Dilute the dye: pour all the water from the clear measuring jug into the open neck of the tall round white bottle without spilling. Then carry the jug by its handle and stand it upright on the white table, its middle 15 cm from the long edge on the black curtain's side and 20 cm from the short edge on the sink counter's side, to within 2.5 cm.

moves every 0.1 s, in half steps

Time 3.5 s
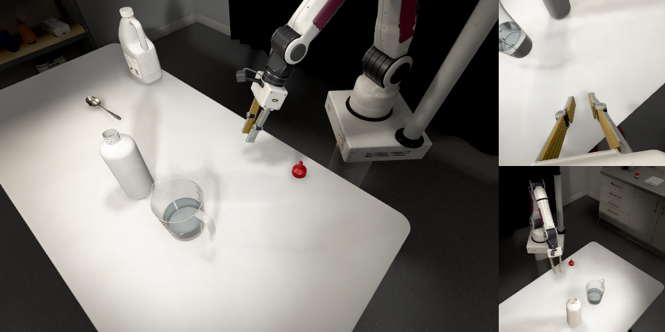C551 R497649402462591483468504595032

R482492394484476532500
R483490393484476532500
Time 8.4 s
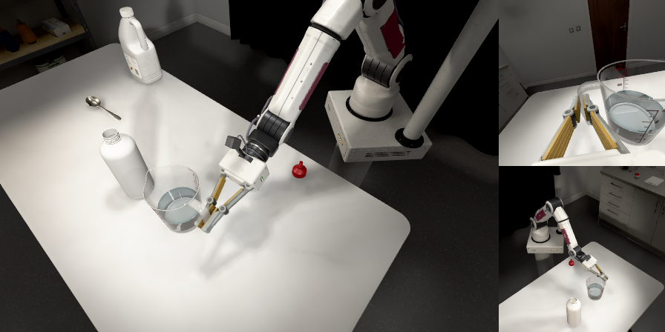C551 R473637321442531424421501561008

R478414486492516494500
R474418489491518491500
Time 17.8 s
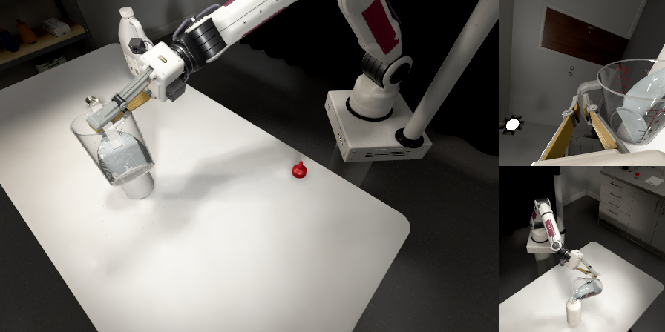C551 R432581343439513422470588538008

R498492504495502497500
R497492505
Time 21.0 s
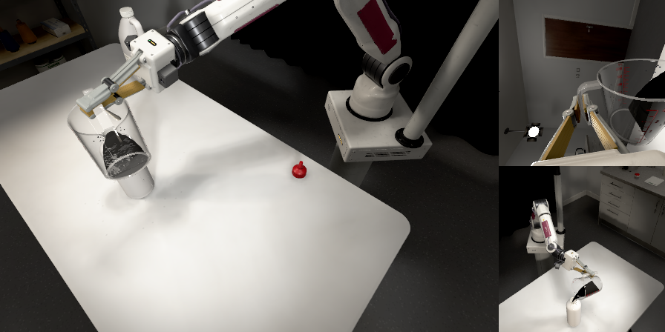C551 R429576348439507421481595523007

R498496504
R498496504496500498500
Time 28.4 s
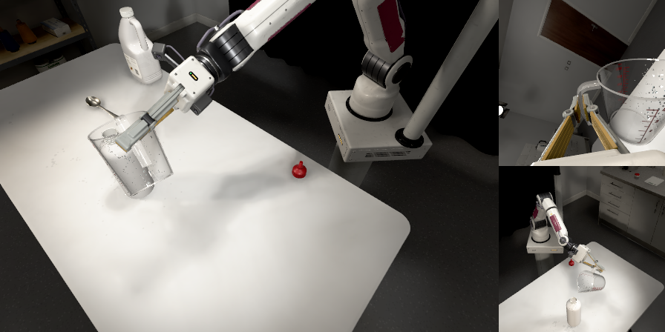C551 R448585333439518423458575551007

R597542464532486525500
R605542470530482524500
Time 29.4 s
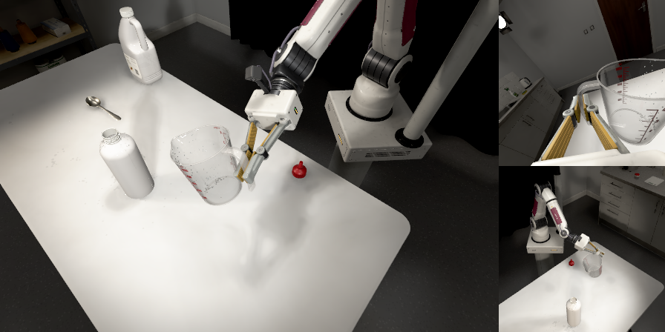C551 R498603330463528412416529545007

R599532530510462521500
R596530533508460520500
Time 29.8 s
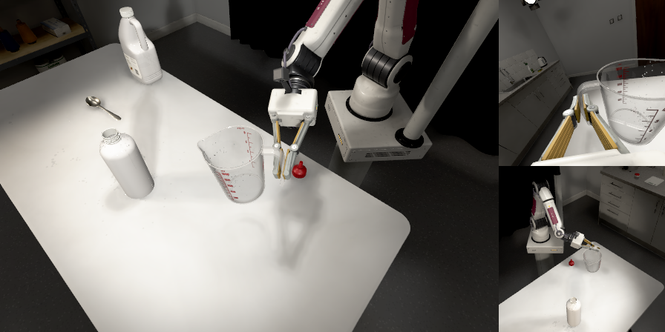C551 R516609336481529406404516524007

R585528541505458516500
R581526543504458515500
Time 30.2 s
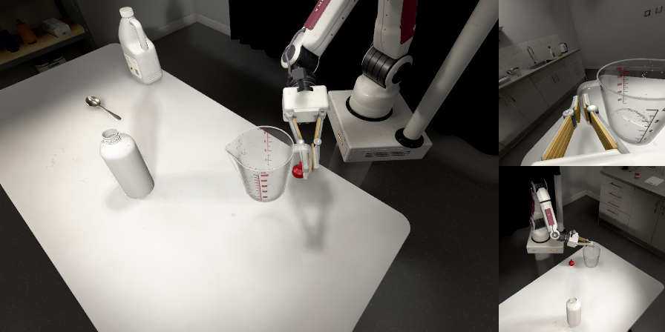C551 R531614344503530405400505498007

R577524543500456509500
R575526542498456508500
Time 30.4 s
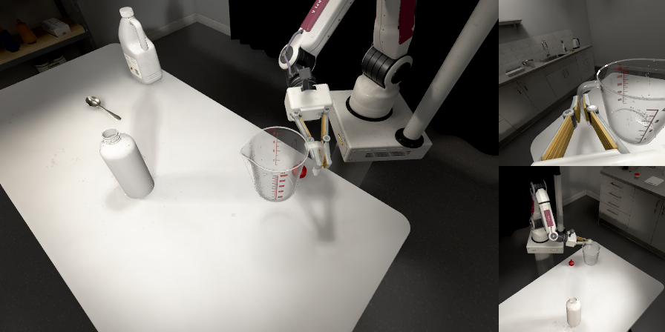C551 R539616348515530406401502485007

R576528541499456506500
R576530541500456504500
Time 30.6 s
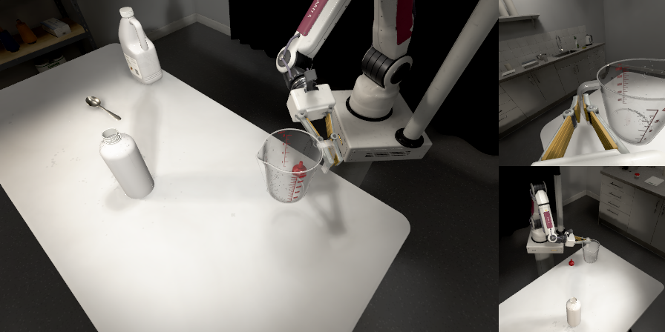C551 R546619352528530409404500471007

R578536537501456503500
R579546533500456500500
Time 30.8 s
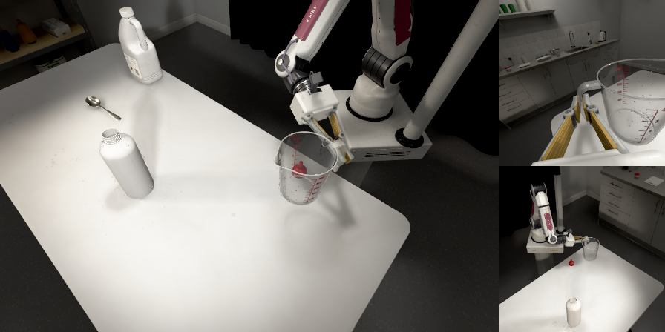C551 R551621355536530412408499462007

R575562525500462500500
R567574518500468500500
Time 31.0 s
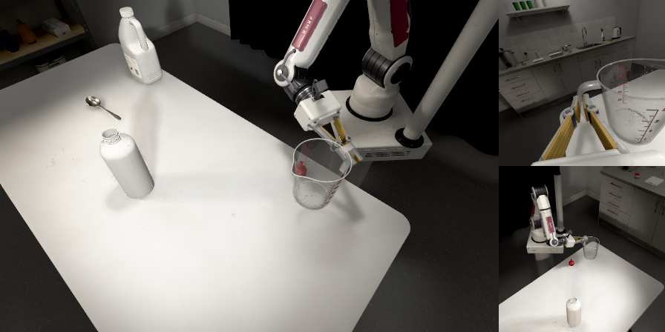C551 R559626357548530417413499450007

R553582511500478500500
R537580507500484500500
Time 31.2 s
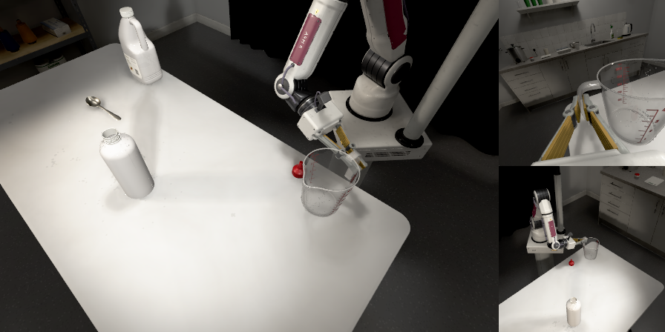C551 R565636359555529422418499442007

R523574503
R513564500
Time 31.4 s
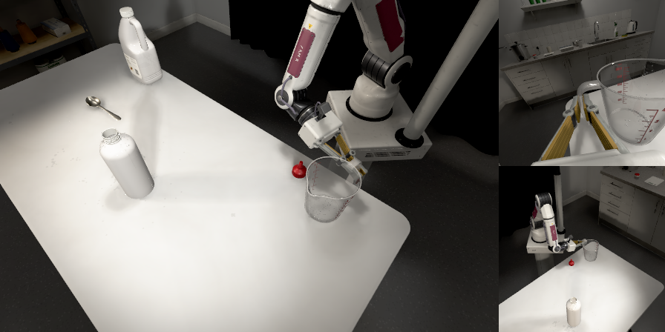C551 R567642359557529423420499440007

R507550499
R503538499
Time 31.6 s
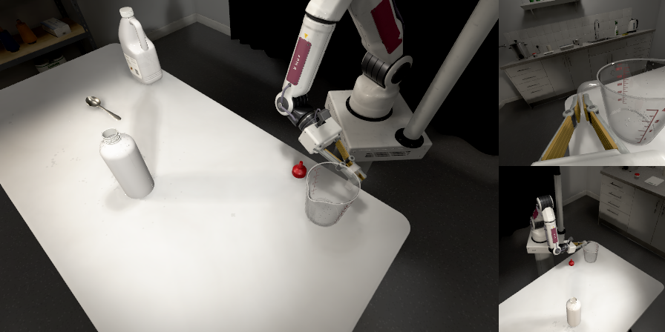C551 R567646359557529423420499440007

R500526500
R500516500
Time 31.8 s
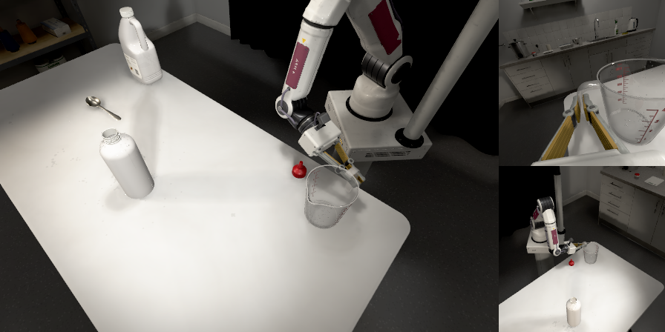C551 R568649359557529423420499440007

R500508500
hold
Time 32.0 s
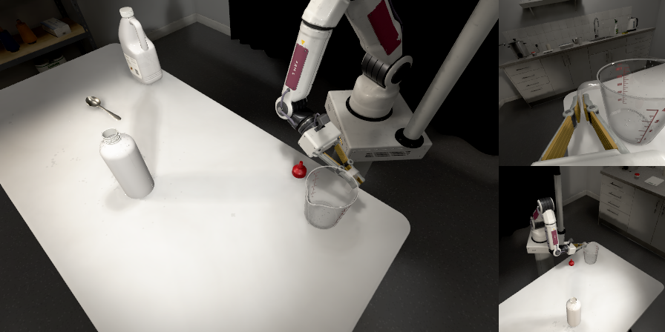C551 R568650359557530423420499440007

hold
hold
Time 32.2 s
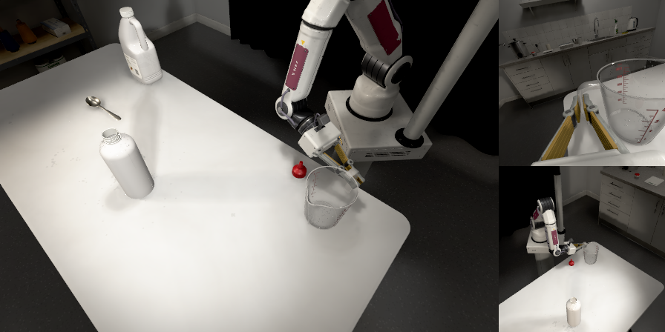C551 R568650359557530423420499440007

R500500500500500500525
hold
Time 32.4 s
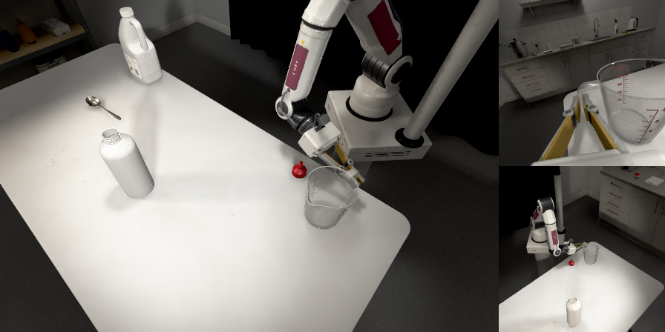C551 R568650359557530423420499440007

hold
hold
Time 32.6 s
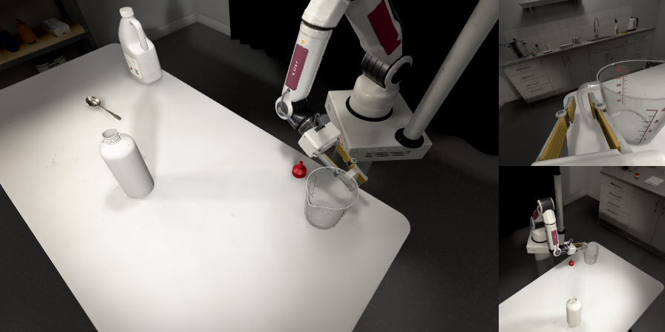C551 R568650359557530423420499440030

hold
hold
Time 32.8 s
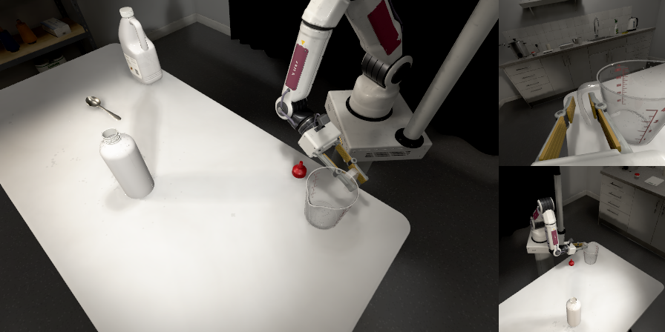C551 R568650359557530423420499440032

R496498504
R491496513
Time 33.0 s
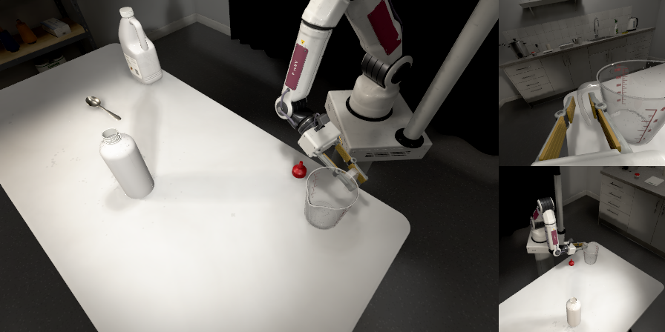C551 R567650359557530423420499440032

R484490523
R479484532
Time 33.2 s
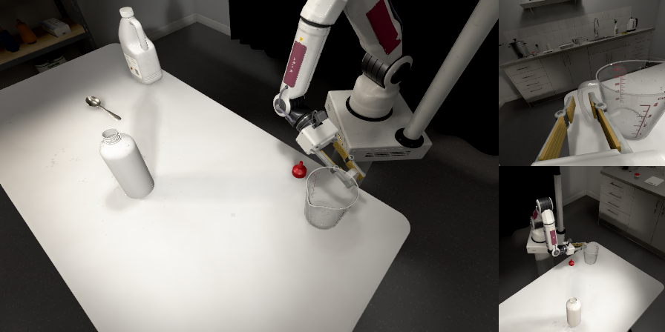C551 R566649361557530423420499440032

R472474542
R468464551
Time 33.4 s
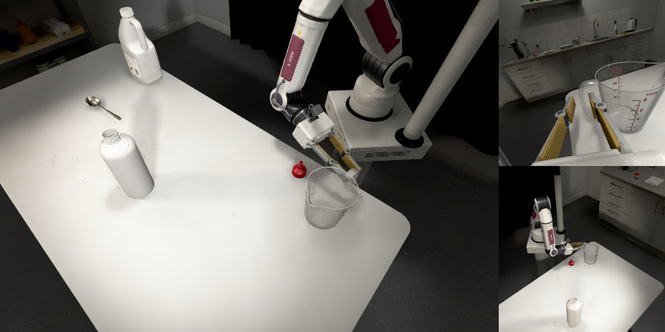C551 R563646366557530423420499440032

R468454555
R473446554
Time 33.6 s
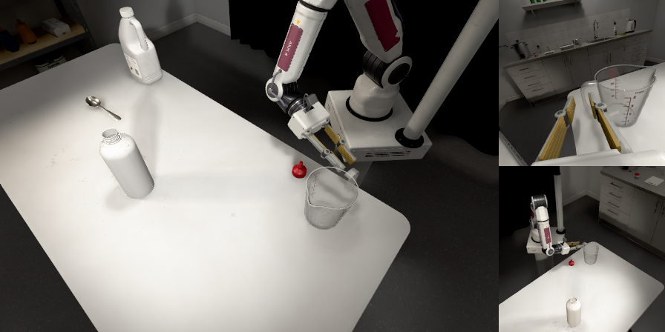C551 R560642371557530423420499441032

R477446546
R485454535
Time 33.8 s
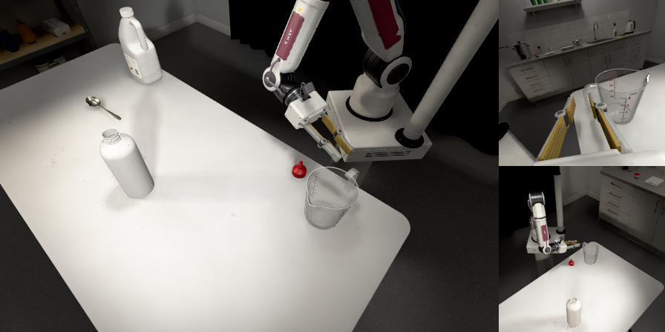C551 R558638374557530423420499440032

R489470521
R495486509
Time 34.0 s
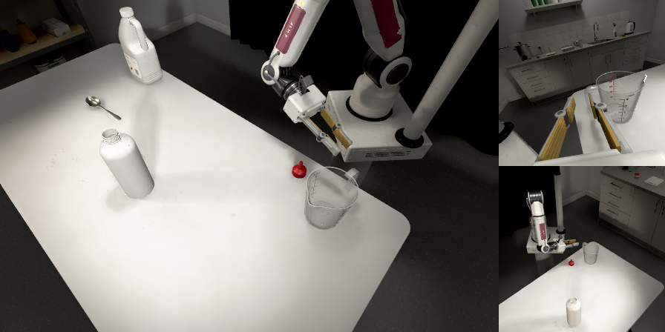C551 R557634377557530423420499440032

hold
hold
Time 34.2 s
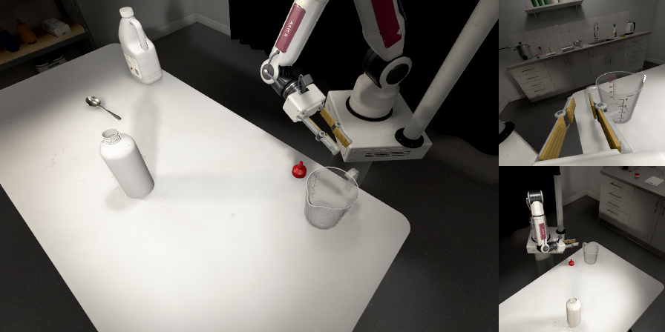C551 R557634377557530423420499440033

hold
hold
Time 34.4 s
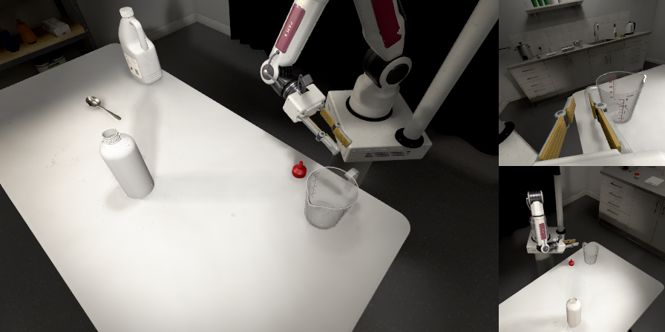C551 R557634377557530423420499440032

hold
hold
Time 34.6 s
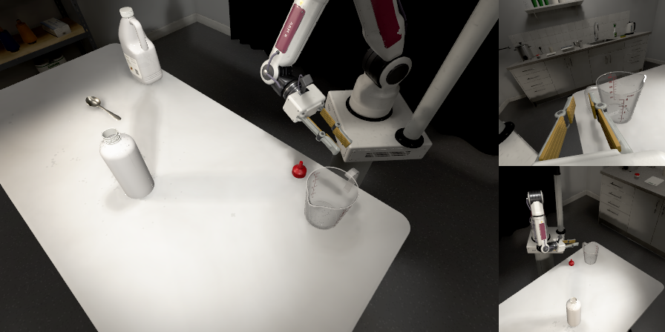C551 R557634377557530423420499440032

hold
hold
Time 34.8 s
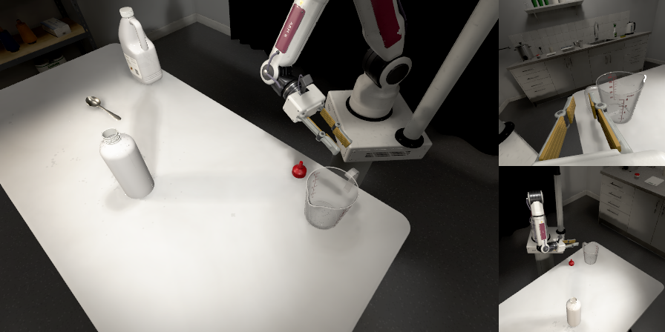C551 R557634377557530423420499440032

hold
hold
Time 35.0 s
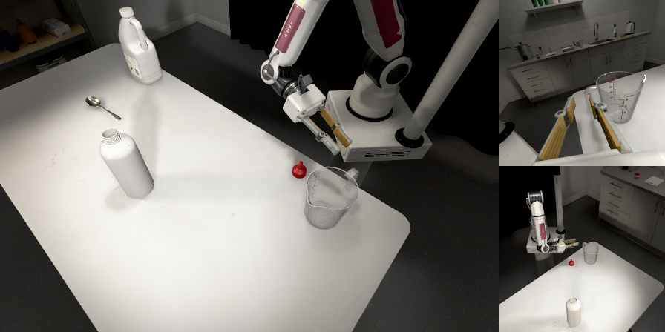C551 R557634377557530423420499440032

hold
hold
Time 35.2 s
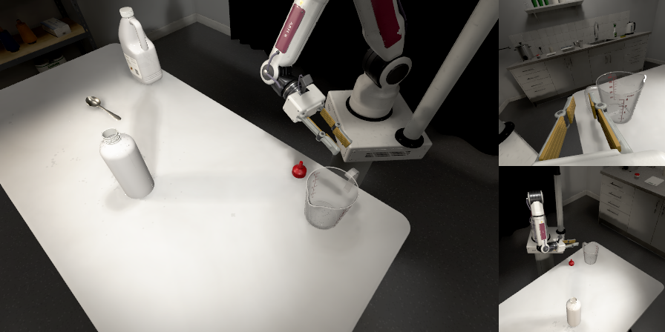C551 R557634377557530423420499440032

hold
hold
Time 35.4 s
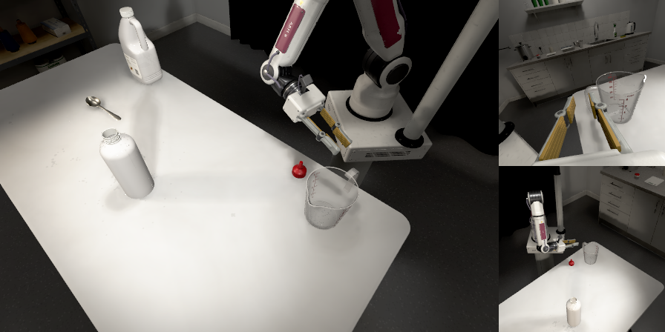C551 R557634377557530423420499440032

done
